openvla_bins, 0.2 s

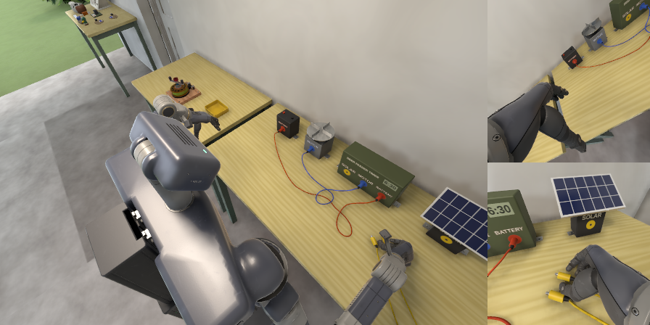R 527 292 863, 5 2 100, 99 -14 -4, 14, tips 16 26 124, 15 68 125, 6 43 74, -10 40 66, -22 39 59. L -160 -122 1027, 12 63 77, -78 54 -32, 96, tips 15 12 123, 21 -106 124, 4 -106 125, -13 -107 122, -28 -104 102. Base. Camera 925, -12 -63 -77

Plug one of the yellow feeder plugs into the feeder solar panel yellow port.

128 127 129 128 128 128 19 128 132 128 128 124 128 128 128 128 128 128 128 128 128 128 128 128 128 128 128 128 255 128 128 128 128 128 128 128 128 128 128 128 128 128 128 128 128 128 128
